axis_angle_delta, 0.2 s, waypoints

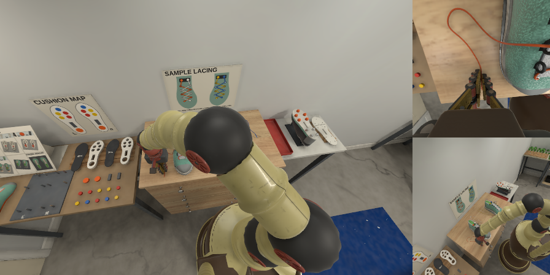R 409 355 968, 0 0 -100, -7 -100 0, 2. Camera 44 190 1733, 57 -10 -82, -16 -99 1

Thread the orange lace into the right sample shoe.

position: -0.1 0.0 -0.1; rotation: -0.91 0.19 0.36 0.1; gripper: 0.0
